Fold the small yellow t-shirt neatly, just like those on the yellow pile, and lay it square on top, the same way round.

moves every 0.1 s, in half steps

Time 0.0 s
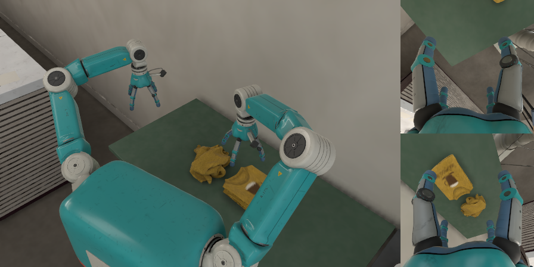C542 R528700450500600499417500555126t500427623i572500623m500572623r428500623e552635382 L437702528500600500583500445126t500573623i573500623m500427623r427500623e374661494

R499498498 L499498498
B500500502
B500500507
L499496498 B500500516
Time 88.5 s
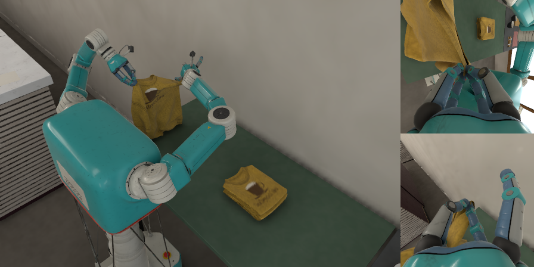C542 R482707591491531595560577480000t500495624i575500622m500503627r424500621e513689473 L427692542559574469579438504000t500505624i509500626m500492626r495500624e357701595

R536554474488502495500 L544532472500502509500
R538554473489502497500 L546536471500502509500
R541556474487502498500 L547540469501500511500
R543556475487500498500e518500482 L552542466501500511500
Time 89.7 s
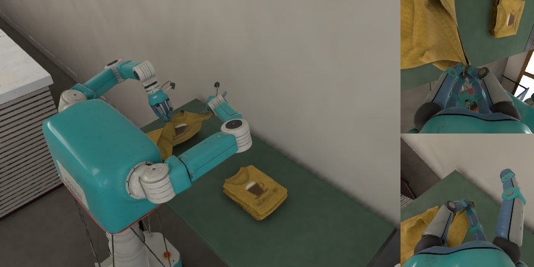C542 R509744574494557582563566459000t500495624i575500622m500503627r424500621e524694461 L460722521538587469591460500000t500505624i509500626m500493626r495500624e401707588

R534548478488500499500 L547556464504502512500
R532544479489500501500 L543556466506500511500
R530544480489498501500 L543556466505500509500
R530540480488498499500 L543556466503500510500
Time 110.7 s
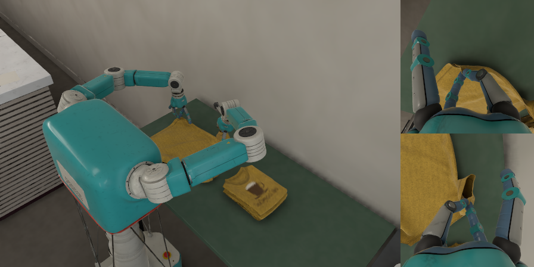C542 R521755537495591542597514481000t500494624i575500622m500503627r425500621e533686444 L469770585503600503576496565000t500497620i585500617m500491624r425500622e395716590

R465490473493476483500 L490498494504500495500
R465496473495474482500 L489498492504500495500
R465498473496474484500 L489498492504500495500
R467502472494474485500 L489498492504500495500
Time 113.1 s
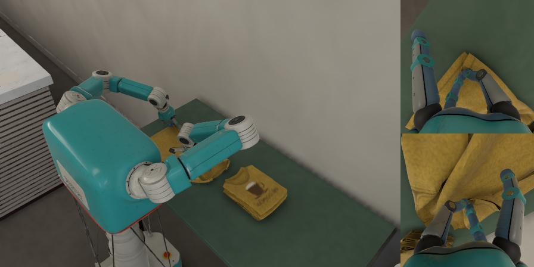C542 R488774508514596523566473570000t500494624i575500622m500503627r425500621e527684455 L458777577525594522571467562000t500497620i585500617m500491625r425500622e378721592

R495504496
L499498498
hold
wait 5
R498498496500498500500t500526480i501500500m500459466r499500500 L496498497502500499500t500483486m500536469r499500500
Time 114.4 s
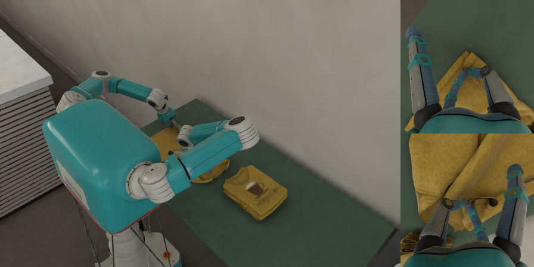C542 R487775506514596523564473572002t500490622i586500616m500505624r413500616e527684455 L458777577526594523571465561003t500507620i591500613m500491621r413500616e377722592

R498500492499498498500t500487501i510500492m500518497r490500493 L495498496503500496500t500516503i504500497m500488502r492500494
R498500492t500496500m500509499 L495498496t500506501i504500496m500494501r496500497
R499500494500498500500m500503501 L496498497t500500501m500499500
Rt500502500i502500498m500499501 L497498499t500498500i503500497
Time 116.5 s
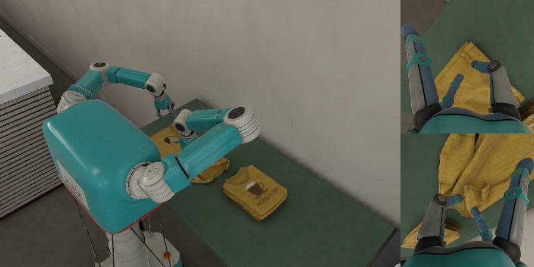C542 R484757502510598515569482570026t500480623i593500611m500520623r405500610e526671450 L454759574519597517573474563026t500520623i593500611m500480623r405500609e378712594

R496498500500504500500 L495498496498500501500
R492498502498508501500 L490498494
R489500501498510501500 L486498491498500501500
R486500499499514503500e490498515 L484498486497500504500m500499500
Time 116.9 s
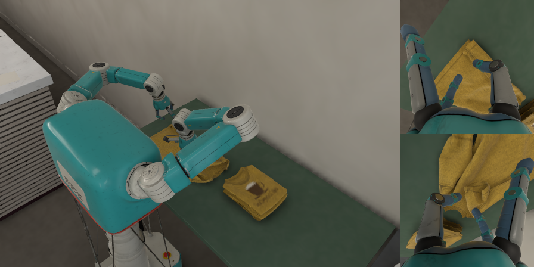C542 R483757502510599514572483567032t500477623i593500611m500522623r405500610e525671451 L453759573518597516573476563031t500522623i593500611m500478623r405500609e377712595

R483500498497518504500 L480500483497500504500
R479500500496522505500 L478500480497500504500
R476502501496526505500 L473500478496500505500
R475502500497528506500 L470498477496500505500
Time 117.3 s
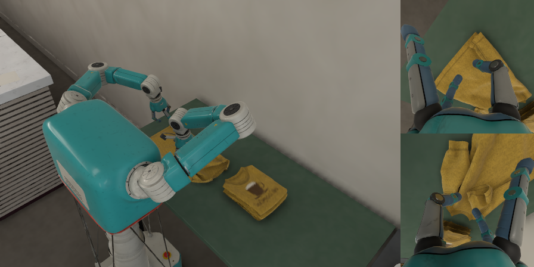C542 R478758502509599509583487554032t500477623i593500611m500522623r405500610e523671455 L448760569515598513574480564032t500522623i593500611m500477623r405500609e376712595

R473502501497530506500 L469498476496500505500
R470502500496530505500 L467500472495500507500
R469504501496532505500 L465502473495500507500
R469504501495534507500 L464500471494500505500
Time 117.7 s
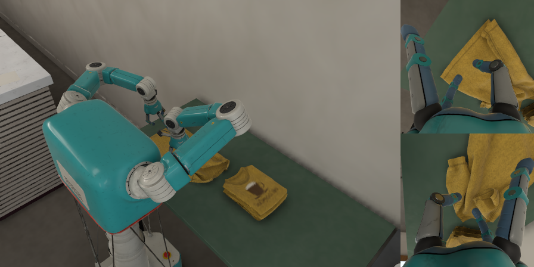C542 R473759502507600505593492537032t500477623i593500611m500522623r405500610e520673460 L442760564512599510575484565032t500522623i593500611m500477623r405500609e373712595

R470502500495534507500 L464500471494500505500
R470502500495532507500e485502519 L465500473495500507500
R470504502497532506500 L465500473495500507500
R471502502497532506500 L467500472494500505500
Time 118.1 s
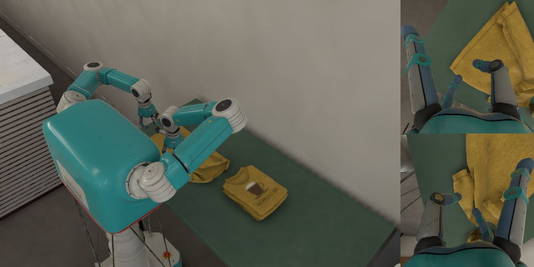C542 R466760503502600499600498509032t500477623i593500611m500522623r405500610e517674464 L433761557506600506575491565032t500522623i593500611m500477623r405500609e371712595

R472502499497530506500 L468500474496500505500
R475502500496528505500 L472500476496500505500
R476502501496526505500 L473500478496500505500
R478502500496522505500 L476498481496500505500
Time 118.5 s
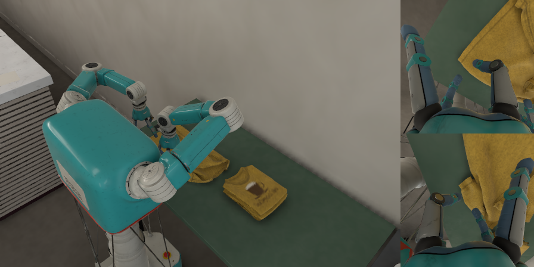C542 R460761503498600496599502487032t500477623i593500611m500522623r405500610e515675467 L427761552503600502576496565032t500522623i593500611m500477623r405500609e369713595

R481502499497520504500 L479498482497500504500
R486500499497516504500 L483498484497500504500
R488500499499512503500 L485500490497500504500
R491500500499508503500 L489498492
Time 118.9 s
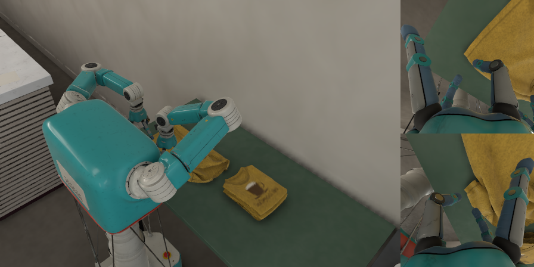C542 R457762503494600494597504474032t500477623i593500611m500522623r405500610e514677469 L423762549500600500576500566032t500522623i593500611m500477623r405500609e368713595

R495498498498504501500 L493498495
R497498499500502500500
hold
hold
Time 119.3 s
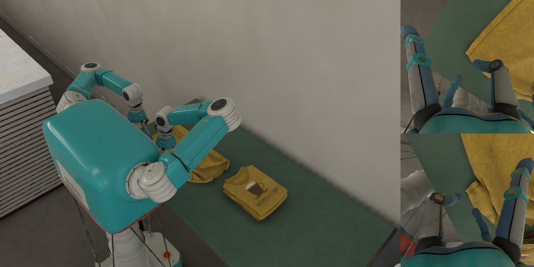C542 R456762503494600494596504472032t500477623i593500611m500522623r405500610e513677469 L422762548500600500576500565032t500522623i593500611m500477623r405500609e367713595

hold
R500500500 L499500498
R500504500 L499504498
R499510498502500499500 L499510498
R497514499 L501516497
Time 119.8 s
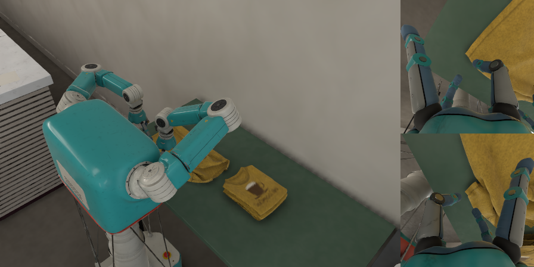C542 R456764503494600495596504472032t500477623i593500611m500522623r405500610e513678469 L422764548500600500576500565032t500522623i593500611m500477623r405500609e367714595

R497520499503500496500 L501522497
R498526501 L500526500
R498528501503500496500 L499528498
R498530501503500496500 L501530497
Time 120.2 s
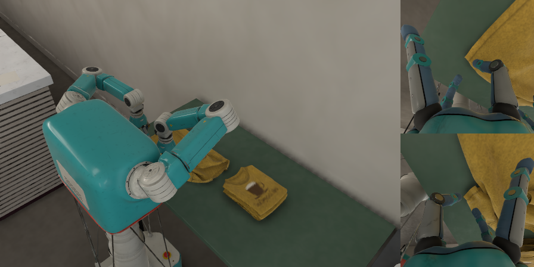C542 R456770503497600497596502472032t500477623i593500611m500522623r405500610e512681472 L423770548500600500576500565032t500522623i593500611m500477623r405500609e367717594

R498532501503500496500 L501532497
R500532500503500496500 L501532497
R498530501503500496500e490512512 L501528497
R498526501504500498500 L500526500
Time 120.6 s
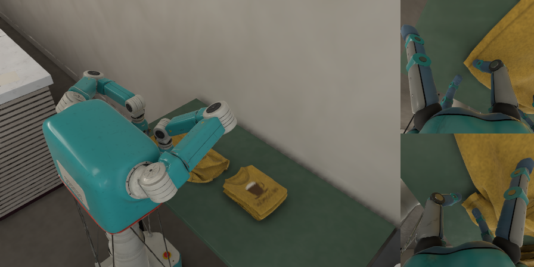C542 R456777504499600498596501472032t500477623i593500611m500522623r405500610e510684474 L423776547500600500576500565032t500522623i593500611m500477623r405500609e367722593

R498522501504500498500 L500522500
R499518498 L499518498
R500512500501500497500 L499512498
R500506500 L499506498
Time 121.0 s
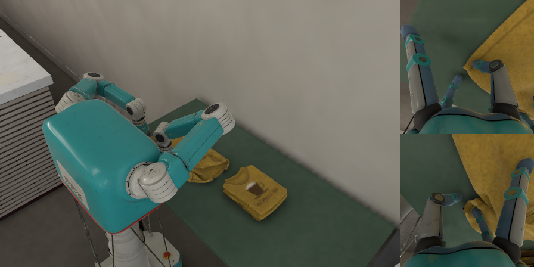C542 R456781504500600499596499472031t500477623i593500611m500522623r405500610e509687476 L423781548500600500576500565031t500521623i593500611m500477623r405500609e366724592

Lt500501500
Rm500501501
L499502498
Rm500502501 Lt500502501
Rt500503500m500498501 Lt500498501m500504500r499500499
Rt500504501m500497501 Lt500497501
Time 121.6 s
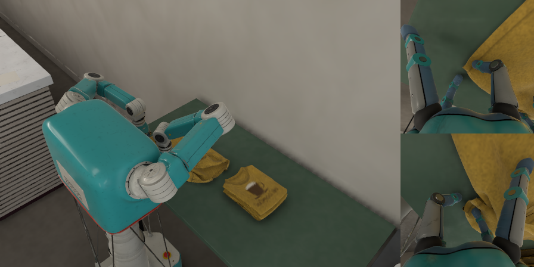C542 R456781504501600499596499472029t500479623i593500611m500521622r405500610e509687476 L423781548501600500576499565028t500520622i593500611m500479623r405500610e366724592

Rm500497501 L500502500t500497501m500504500
Rt500505500m500496501 L500502500t500496500m500505500
R501502497t500506500m500496501 L500502500t500496500
Rt500506500m500496501 L500502500t500497501m500505500
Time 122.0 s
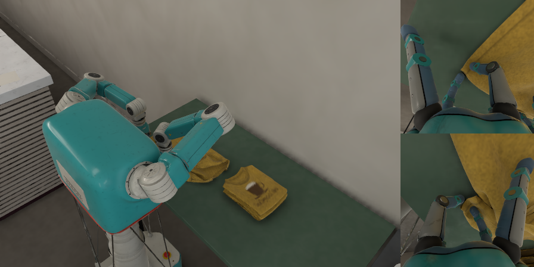C542 R457781504501600500596499472017t500485623i593500611m500515623r405500610e509687476 L424781548501600500576499565017t500514622i593500611m500483623r405500610e367724592

Rt500505500m500496501 L501502502t500497501m500505500
R499502498t500506500m500496501 Lt500497501m500505500
R502502499t500506500m500496501 L498502501t500497501m500505500
Rt500506500m500496501 L498502501t500497501m500505500
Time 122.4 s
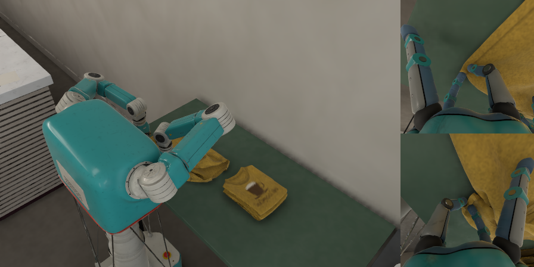C542 R457781504501600500596499472004t500491624i594500611m500509623r405500610e509687476 L424781548501600500576499565007t500509622i593500611m500488624r405500610e367724592

R501502497t500506500m500496501 L501502502t500497501m500506500
Rt500506500m500496501 Lt500497501m500506500
Rt500507499m500501500 L497502499t500496501m500507499
Rt500508496m500492496 Lt500502500m500510500
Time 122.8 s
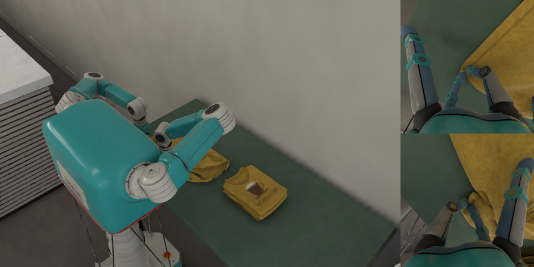C542 R457781504500600500596499472000t500495625i594500611m500508624r405500610e509687475 L425781549501600500576499565002t500506624i593500611m500491626r405500610e367724592

Rt500518488i500500499m500478485r501500501 Lm500510500
Rt500525480i498500502m500466473r504500503 Lt500493497m500514493r499500499
Rt500527478i496500504m500464469r506500505 Lt500481490i501500500m500524480r501500501
Ri495500504r506500504 Lt500473482i498500502m500533466r504500503
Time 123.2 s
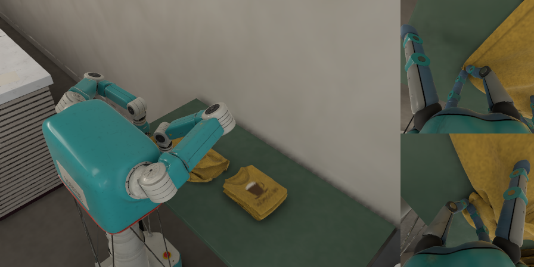C542 R457781504500600500596499472000t500495624i590500614m500507623r409500613e509687475 L424781548500600500576500565000t500505623i593500611m500493626r406500611e367724592

Ri495500503r505500504 Lt500474480i495500504m500537463r506500505
Ri496500503r506500504 Lt500476481i495500504m500538464r506500504
Ri496500502r506500504 Li494500504r505500504
R498500496i496500503r504500502 L497502499r506500504
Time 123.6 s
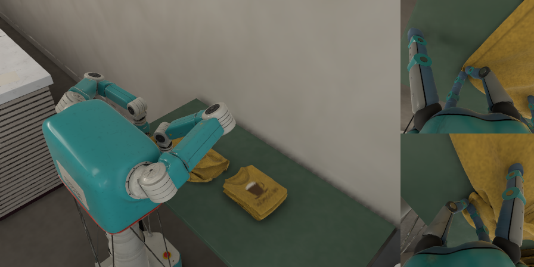C542 R457781504500600500596499472000t500495624i584500618m500507623r416500618e509687475 L425781549500600500576500565000t500504622i587500616m500492626r412500616e367724592

R499496494499498503500i497500502r503500502 L497498499i496500502r506500504
R497492490497494506500i497500502r503500502 L496494500i495500503r503500502
R496484488495492507500i501500499r504500502 L496488500i494500503r503500502
R495480487495490507500r502500501 L497484499i494500503
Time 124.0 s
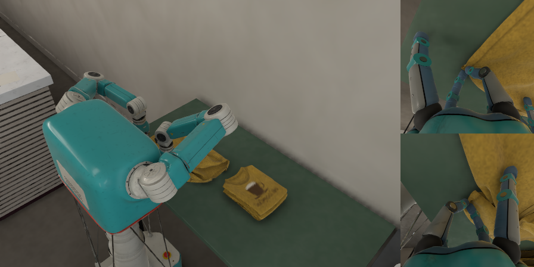C542 R456779502496600497597503477000t500495624i581500620m500506623r420500620e511686474 L424779549500600500576500565000t500504622i581500619m500492626r417500619e367723593

R494478485495488507500 L497482499i495500503
R494478485495488507500r501500500 L497482499i495500502r500500499
R494480485495490507500 L496484500r499500499
R496482488495492507500r502500501 L496486500r501500500
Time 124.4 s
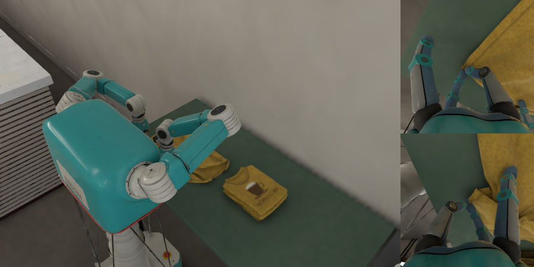C542 R455775499491599493599508485000t500495624i581500620m500506623r422500621e514685471 L423776549500600500576500565000t500504622i575500622m500492626r418500619e367721593

R497486490496494505500r503500501 L497488499r504500502
R496492493496496502500m500466470
Lr504500502
Lr503500501
hold
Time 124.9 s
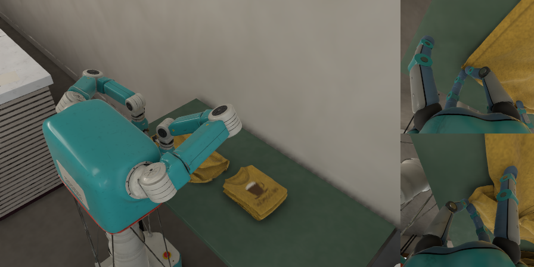C542 R455774498490599490599509487000t500495624i581500620m500506623r424500622e515685470 L423775549500600500576500565000t500504622i575500622m500492626r424500622e367721593

Lr502500501
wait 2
R498498496501498502500
R499496494499498503500
R499494489497496504500
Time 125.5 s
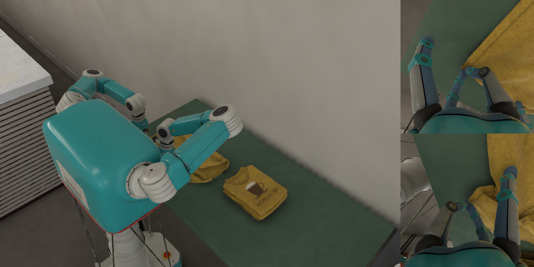C542 R455773497489599490599510488000t500495624i581500620m500506623r424500622e515685470 L423775549500600500576500565000t500504622i575500622m500492626r425500622e367721593

R499494485497494506500
R497494481494492510500
R498494479494492510500
R500494478492492511500 L497500499
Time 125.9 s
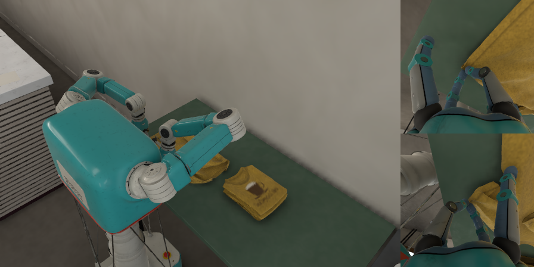C542 R454772493483597485598517493000t500495624i581500620m500506623r424500622e518687467 L423775549500600500576500565000t500504622i575500622m500492626r425500622e367721593

R499496476491490514500
R499498473491488514500
R501498472493488513500 L497498499
R504500473494490514500 L497500499
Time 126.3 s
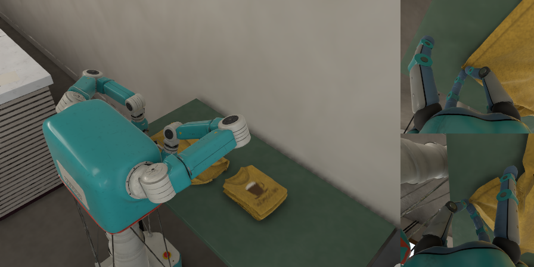C542 R454772487474594477596527501000t500495624i581500620m500506623r424500622e522690463 L423776549500600500576500565000t500504622i575500622m500492626r425500622e366721593

R504502473494490514500 L497500499
R503502476495490512500 L499500498
R504504478497490511500 L497500499
R503504480496492509500 L496500497
